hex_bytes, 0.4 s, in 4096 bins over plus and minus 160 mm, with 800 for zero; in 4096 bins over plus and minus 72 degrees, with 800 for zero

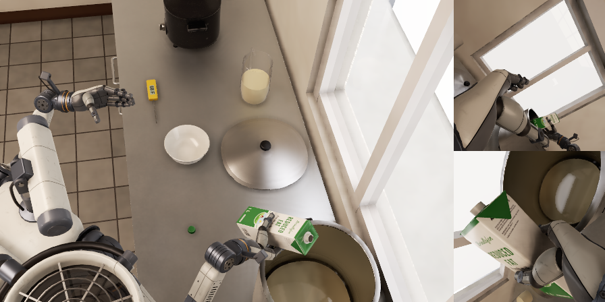R 191 1362 703, 46 8 88, 51 79 -34, 62, tips 16 12 125, 20 89 126, 4 90 125, -13 89 122, -28 92 108. L -271 1249 1010, 70 -16 -70, -70 3 -71, 96, tips 15 12 123, 21 -106 124, 4 -106 125, -13 -107 122, -28 -104 102. Camera 1764, 3 82 57, 100 -4 0

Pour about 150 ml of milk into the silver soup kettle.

71085281E82A8049698158008008007FE7F37FB7FE7F27FE8008008007FD81F7FB800800800800800800000800800800800800800800800800800800800800800800
